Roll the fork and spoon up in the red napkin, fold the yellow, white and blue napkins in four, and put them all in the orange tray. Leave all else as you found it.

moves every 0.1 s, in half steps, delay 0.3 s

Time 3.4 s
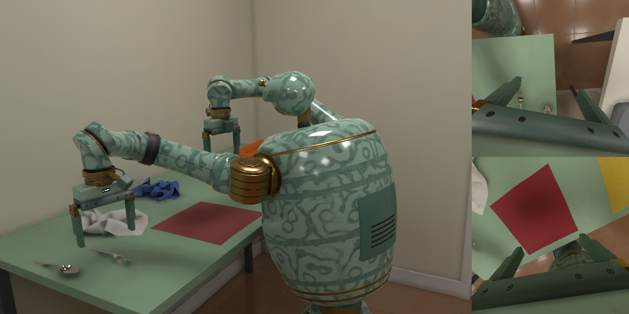C514 R487582585501600500576499565110e546534626 L423597470501600500425501434110e436561538

hold
R501500498
R501500496498500499500
R501502490494502500500 L503498499
R499502483487502500500e501504504 L503498499
R500504475484504499500e501504504
R499504468479506500500e500506506
R498504460473508498500e501512511
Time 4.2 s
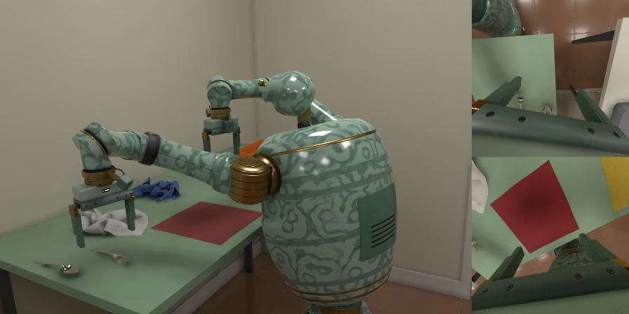C514 R487582583501600494576503565110e546535627 L423597470501600500425501434110e436561538

R498500453467510498500e496516511
R495496448463512497500e500518515
R495490442459516496500e500518515
R491484434452520493500e498520514
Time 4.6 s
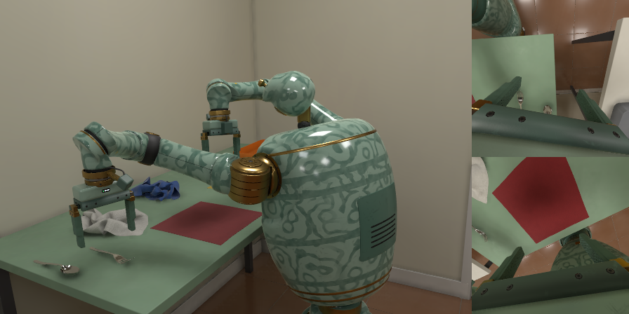C514 R487583575502597477580513559110e546537628 L423597470501600500425501434110e436561538

R487474433449524490500e495526515
R484464432443528486500e498528518
R481452435438532483500e500526519
R472442441433538479500e502530521
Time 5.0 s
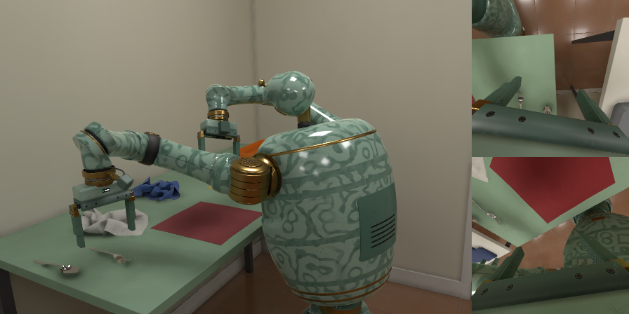C514 R485580562501585447588525541110e545541631 L423597470501600500425501434110e436561538

R464432453433542473500e500534519
R454424467429546467500e498534520
R442420484427548460500e500534519
R430422503423552453500e497538518
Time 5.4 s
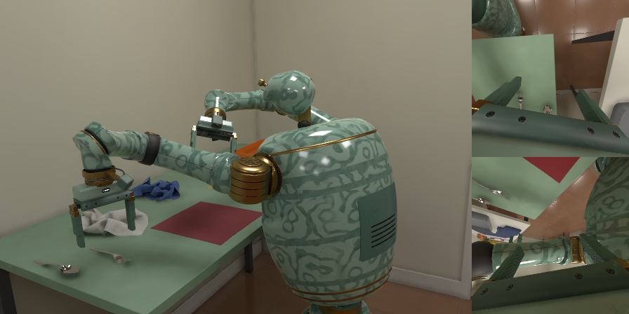C514 R478566549491548413598518500110e544547634 L423597470501600500425501434110e436561538

R421428525421552446500e498540518
R411444550421554439500e500548521
R404460571421554431500e502546520
R404486585420552427500e505544518
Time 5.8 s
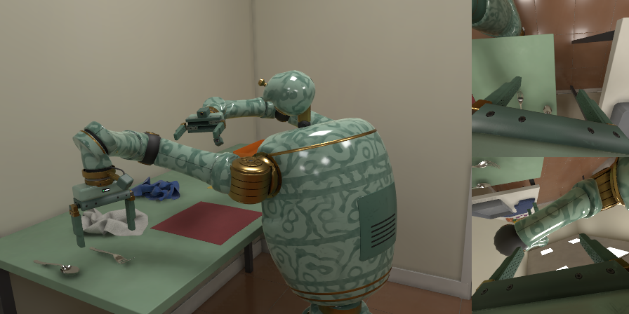C514 R465552549470510405593480468110e544554638 L423597470501600500425501434110e436561538

R404516598418552420500e503544516
R413552605421550417500e503546516
R427582605423548413500
R443610600424546409500
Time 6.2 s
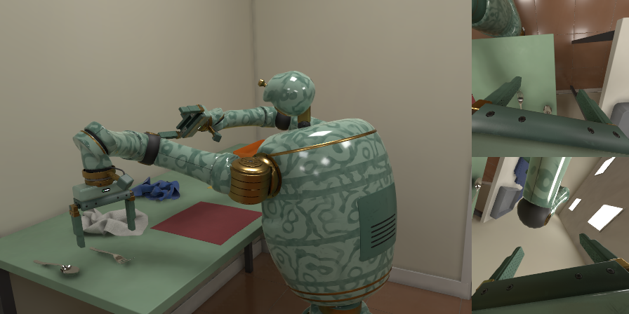C514 R444548566434486426551419470110e544562641 L423597470501600500425501434110e436561538

R465630592428544408500e507542511
R488642586438544409500e511534512
R510642587456544413500e513520512
R530622591477540419500e515502513
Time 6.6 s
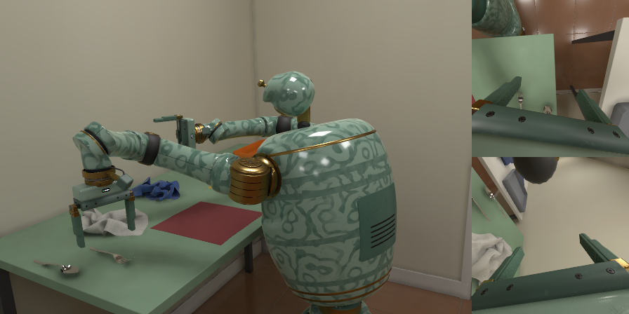C514 R431569587411506455486402516110e546571644 L423597470501600500425501434110e436561538

R547596597493536429500e519486514
R561574593503530436500e519478512
R571558587508526440500e518474510
R580546580510520442500e518472508
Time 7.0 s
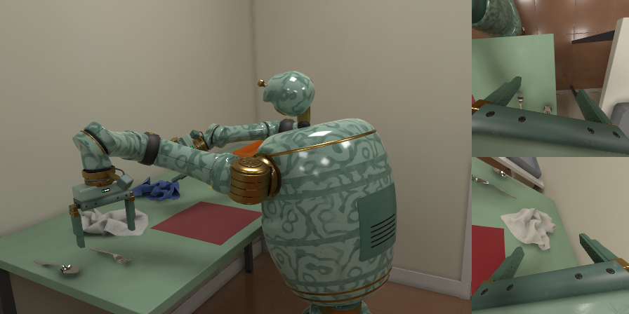C514 R438598609419554478443433547110e549573647 L423597470501600500425501434110e436561538

R587536571509516446500e518478510
R590526562507514450500e517476507
R588516555507510452500e515480507
R586506548506506456500e513478504
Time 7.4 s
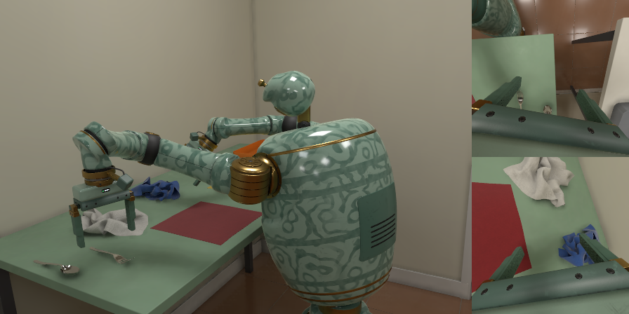C514 R452607623441580490429454553110e554569649 L423597470501600500425501434110e436561538

R581500542506504460500e513480504
R574494538505502464500e510484503
R567492534506500468500e510488503
R559488531505498472500e510488503
